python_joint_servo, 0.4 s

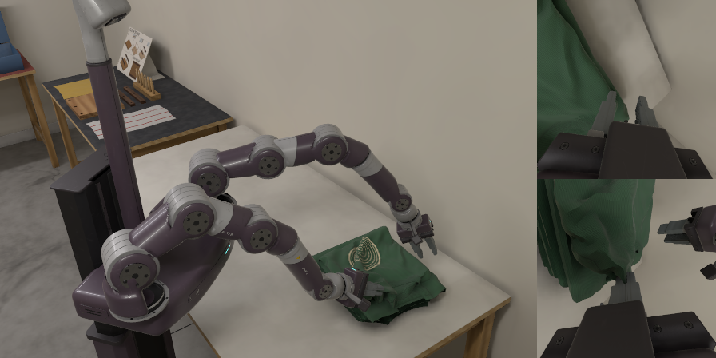R joints -43 60 51 41 -10 -34 -98, 505 250 116, 57 66 -49, 15 51 85, 4. L joints 25 79 -8 70 0 13 72, 619 452 122, 40 19 -89, 90 9 43, 33. Torso joints 838. Base. Camera 664 -891 1137, -32 80 -50, 94 34 -6
right.servo_j([-0.745, 1.045, 0.893, 0.724, -0.172, -0.585, -1.706])
right.gripper.move(0.004)
left.servo_j([0.439, 1.374, -0.137, 1.217, 0.003, 0.221, 1.258])
left.gripper.move(0.033)
torso.move(0.838)
base.move(0.000, 0.000, 0.000)

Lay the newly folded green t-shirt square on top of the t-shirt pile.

right.servo_j([-0.725, 1.062, 0.928, 0.736, -0.179, -0.643, -1.685])
right.gripper.move(0.002)
